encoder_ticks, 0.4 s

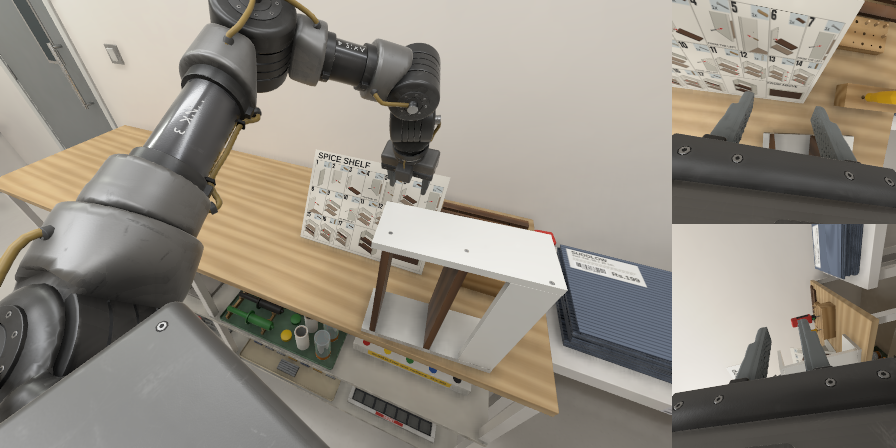R joints 91 117 -140 136 27 4 -35, 360 -451 278, 95 30 -12, -11 -5 -99, 32. L joints 118 25 -125 90 -61 2 -17, 670 262 312, 42 8 -90, 17 -98 0, 66. Torso joints 854. Base. Head 38 42. Camera 116 51 697, 59 46 -67, 61 -79 0
3084,3385,458,3599,2350,2098,1648,32,3396,2335,631,3067,1354,2066,1857,66,854,0,0,2048,2479,2527

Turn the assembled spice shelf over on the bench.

3005,3145,355,3604,2566,2066,1634,45,3394,2334,630,3065,1355,2067,1856,66,855,0,0,2048,2479,2527
